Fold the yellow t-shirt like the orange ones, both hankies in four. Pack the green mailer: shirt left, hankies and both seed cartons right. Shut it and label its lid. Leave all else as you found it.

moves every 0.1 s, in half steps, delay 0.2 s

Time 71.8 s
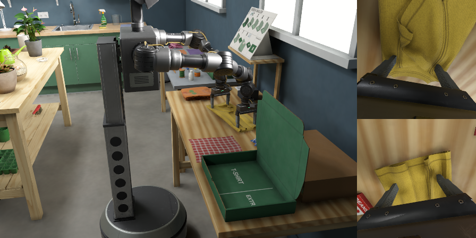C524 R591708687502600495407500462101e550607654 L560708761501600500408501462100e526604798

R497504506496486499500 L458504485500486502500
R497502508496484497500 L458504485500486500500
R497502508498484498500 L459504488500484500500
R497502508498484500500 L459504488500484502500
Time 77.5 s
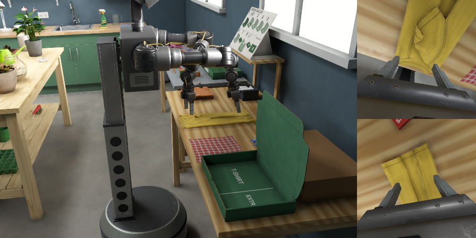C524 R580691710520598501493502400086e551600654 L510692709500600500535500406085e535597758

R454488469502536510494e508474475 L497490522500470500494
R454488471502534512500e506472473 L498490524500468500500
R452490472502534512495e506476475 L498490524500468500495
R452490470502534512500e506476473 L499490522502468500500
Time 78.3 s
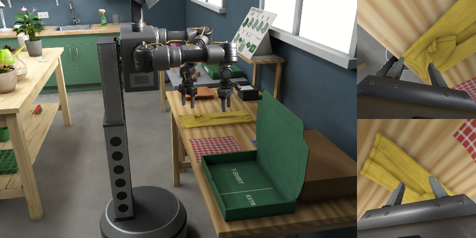C524 R561687697505600499446502416063e554593642 L509688718500600500573500431062e535592766

R444500479501534504496e501500478 L497502510500466500496e500506510
R442502479500532502500e502488488 L497502506500466500500e500506510
R440502481500532502496e501492494 L497504506500464502496e499506504
R440504485500532502500e499504496 L497506506500464500500
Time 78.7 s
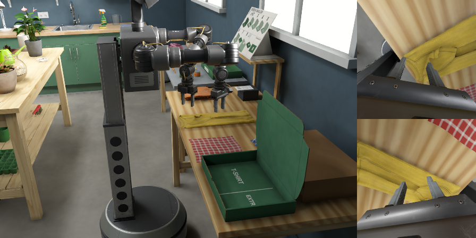C524 R550686693501600500427501432054e554592638 L509688721500600500587500451053e535593769

R439508487500532500495 L497508506500464500495
R439510487500532500500 L497508506500464500500
R437510486500532500496e500506512 L497508504500464500496
R437510488500532502500e499502520 L497508504500464500500
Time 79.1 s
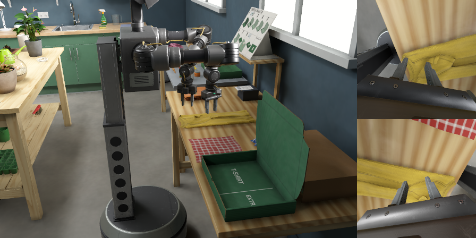C524 R538687689501600500413501450045e554594637 L508689722500600500597500475044e535594770

R437510490500532502496 L497508504500464500496
R437512490500532502500e496504530 L496508501500464500500
R441514491500528500500e494498538 L496510499500470500500
R444518496500518500500e494504542 L495514495500480500500
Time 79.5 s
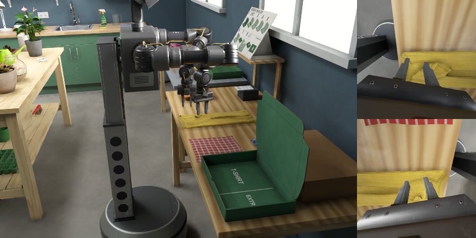C524 R525690687500600500404500472037e554595642 L508691723500600500600500501036e535596770

R451520501500510500500e492520537 L495514493500488500500
R463516503500506500500 L495510491
R475510502 L497506493500498500500
hold
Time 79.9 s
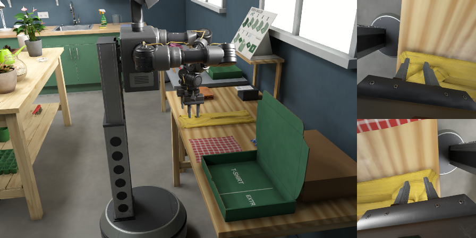C524 R514693686500600500401501484037e552597649 L507693722500600500599500515036e535599768

hold
hold
R496504499 L496504499500500498500
R492508499500500498503 L494506501500500498503
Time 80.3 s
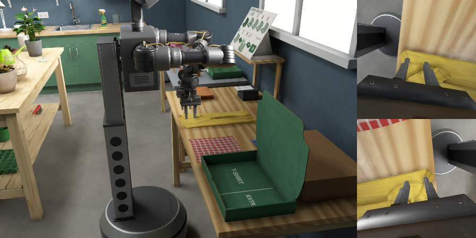C524 R512694687500600500401500484037e552598651 L506694721500600500599500515036e535599768

R486514498501500494500 L494506501500500498500
R484516496501500494500
R488512498501500496500 L500500500
hold
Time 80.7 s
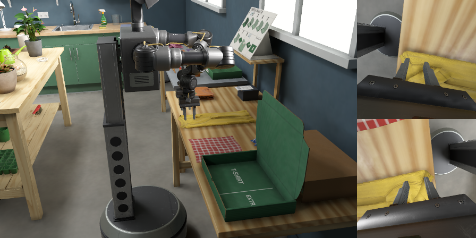C524 R509697686503600501401503484040e551601654 L505695721501600500599499515036e535601767

hold
hold
hold
hold
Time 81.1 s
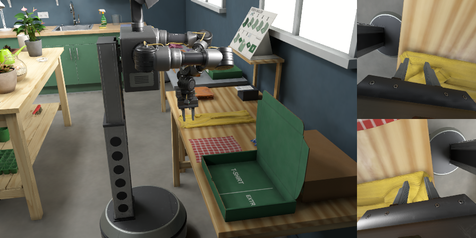C524 R509697686504600501401504485040e551602654 L506695721501600500599499515039e535600767

R498502500502500498500 L496502501498500498500
R496504497504500499503 L492506501494500497503
R492508497506500499500 L488512500493500495500
R490510498510500498505 L484516500491500493505
R488514498515498496500 L478522501487502490500
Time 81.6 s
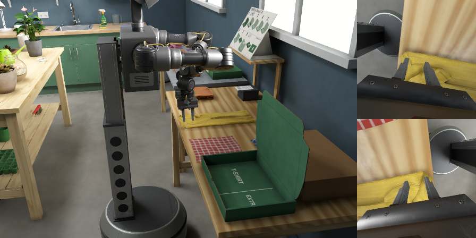C524 R508698686505600503401505485042e551602654 L505696721503600498599498515042e535601767

R486516496517498496500 L478526501486502488500
R488524496513500496500 L482530501489500490500
R492530497 L488534502493500495500
R496530499 L494532501
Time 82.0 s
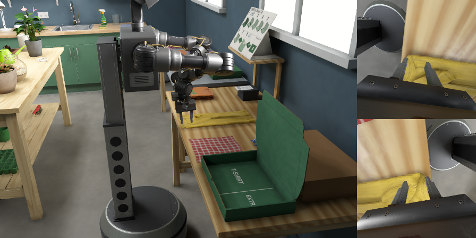C524 R506702685507599514402509485045e551610650 L500702722511599489598491515044e533611770

R498528500502500500500 L498528502
R498522500 L500522500
R500514498 L500514498
hold
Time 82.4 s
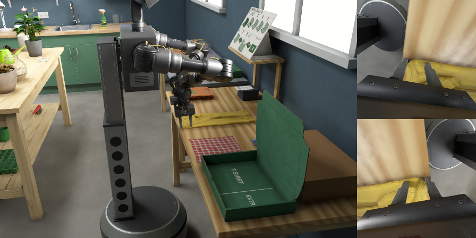C524 R505708685507599515402510485045e550616647 L499708722511599487598491515044e531618773

R500502500 L500504500
hold
hold
R502502500500500500495 L502504500500500498493
